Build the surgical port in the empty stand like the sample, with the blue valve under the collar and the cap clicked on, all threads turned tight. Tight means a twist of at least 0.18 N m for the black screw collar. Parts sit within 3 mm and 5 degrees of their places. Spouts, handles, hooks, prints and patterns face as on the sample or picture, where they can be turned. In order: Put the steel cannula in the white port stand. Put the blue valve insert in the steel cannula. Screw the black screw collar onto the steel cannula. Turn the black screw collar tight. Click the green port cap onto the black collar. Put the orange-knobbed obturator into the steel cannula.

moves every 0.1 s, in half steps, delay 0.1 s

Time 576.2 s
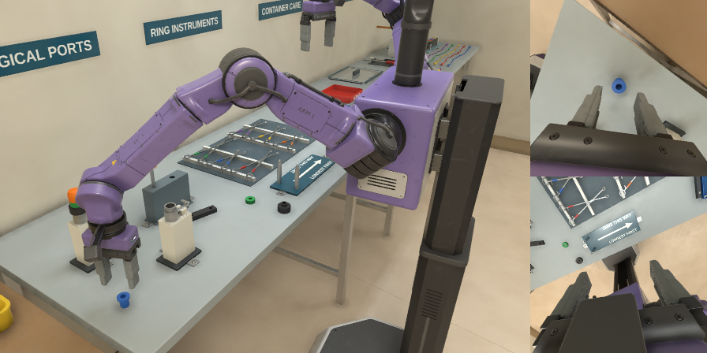C527 R537565581500600500573500568094e607542614 L424652419500600500401500517050e491549436

hold
L500506500
L501516502
L500532500
L500544500
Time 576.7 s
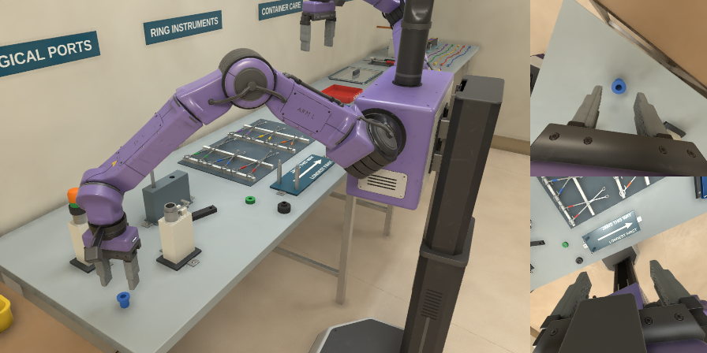C527 R537565581500600500573500568094e607542614 L424654419500600500401500517050e490550436

L500548500
L500540500
L500526500
hold
hold
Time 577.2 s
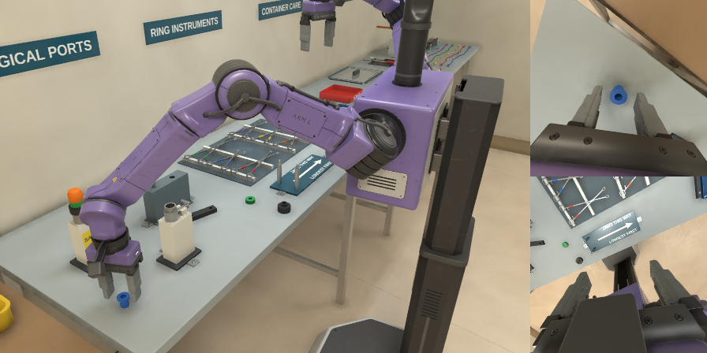C527 R536565581500600500573500568094e607542614 L424662419500600500401500517050e488555435

L500500500500500500460
L500500500500500500460
L500500500500500500460
L500500500500500500474
hold
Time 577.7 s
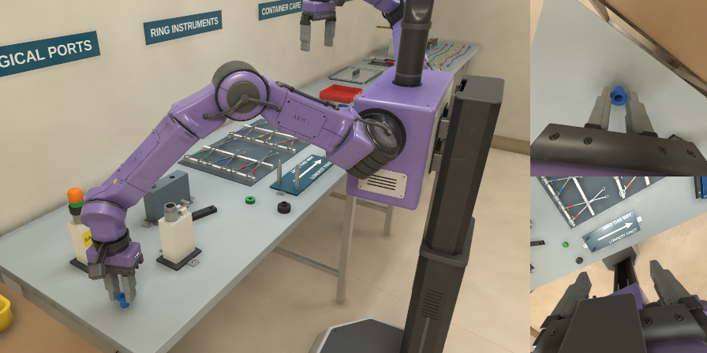C527 R536565581500600500573500568094e607542614 L424662419500600500401500517025e488555435

L501488502
L503472503
L507448515500492500500
L517428532500478500500
L524416549500464500500
L530414562499456498500e542436560
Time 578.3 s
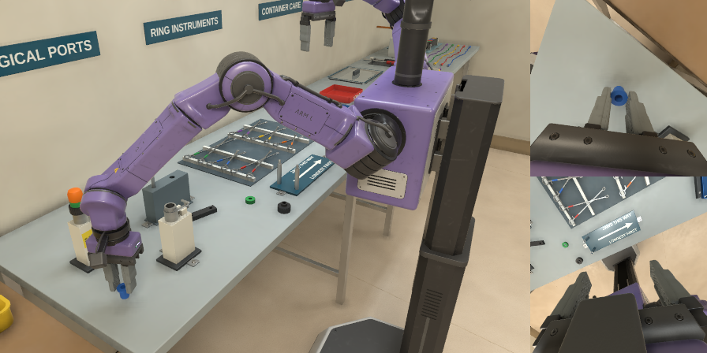C527 R536565580500600500573500568094e606542614 L425653422500600500400500510025e492546439

L532416565499452498500e544440566
L533416569501450497500e549444566
L532418567502450499500
L533418569502450499500
L535418569499450498500
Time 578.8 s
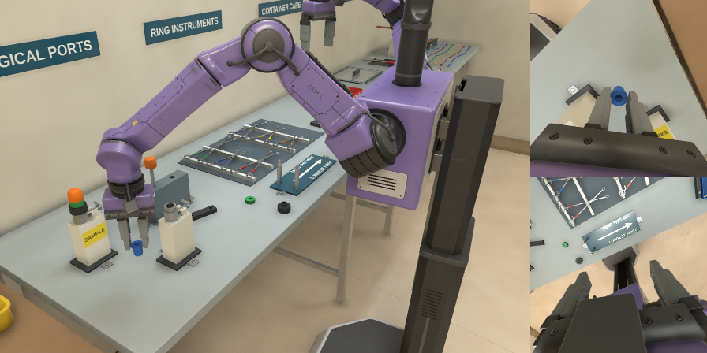C527 R536565581500600500573500568094e606542614 L432635436499600500403500474025e503534452

L533418569499450498500
L536424572499450498500
L539436580502450499500
L538454578502456499500
L532474567501464497500
